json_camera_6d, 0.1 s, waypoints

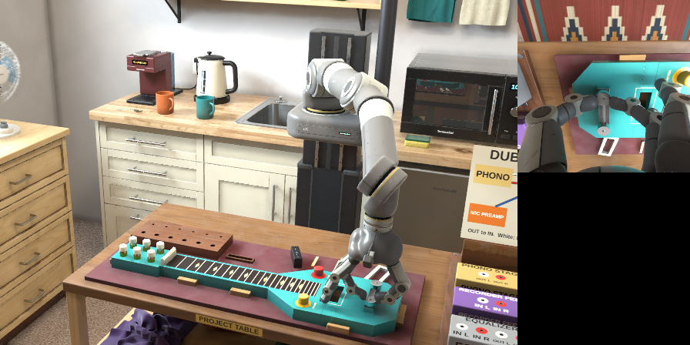R 247 279 1376, -3 94 34, -92 -16 36, 17, tips 0 -21 159, 30 95 176, 0 19 161, -30 95 176. Base. Camera 809, 2 -94 -35
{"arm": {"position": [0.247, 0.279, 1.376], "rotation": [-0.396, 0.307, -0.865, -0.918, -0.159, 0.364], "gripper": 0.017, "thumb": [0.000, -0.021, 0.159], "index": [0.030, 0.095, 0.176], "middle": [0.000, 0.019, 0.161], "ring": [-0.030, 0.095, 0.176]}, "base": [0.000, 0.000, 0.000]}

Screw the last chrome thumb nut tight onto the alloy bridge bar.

{"arm": {"position": [0.248, 0.280, 1.374], "rotation": [-0.529, 0.277, -0.802, -0.848, -0.204, 0.489], "gripper": 0.002, "thumb": [0.000, -0.002, 0.146], "index": [0.030, 0.095, 0.176], "middle": [0.000, -0.014, 0.138], "ring": [-0.030, 0.096, 0.176]}, "base": [0.000, 0.000, 0.000]}
